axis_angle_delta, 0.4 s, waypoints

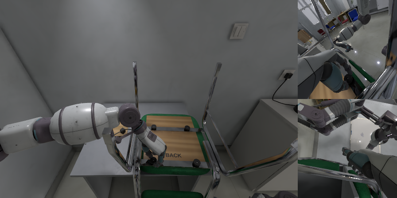R 441 -319 696, 62 69 -37, -61 72 33, 0, tips 83 118 98, 33 101 130, 7 105 137. L 533 -20 839, -1 1 -100, 34 94 0, 3, tips 7 -41 153, 38 -74 154, 9 -55 87. Base. Head 0 35. Camera 227 0 1399, 81 0 -58, 0 -100 0

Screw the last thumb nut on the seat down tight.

right position: 0.0 0.0 0.0; thumb: 0.1 0.0 0.0; index: 0.0 0.0 0.0; middle: 0.0 0.0 0.0
left position: 0.0 -0.1 -0.1; rotation: -0.54 0.49 -0.69 0.1; gripper: 0.5; thumb: -0.5 0.2 0.0; index: 0.5 -0.3 0.0; middle: 0.0 0.0 0.0
base: 0.0 0.0 0.0
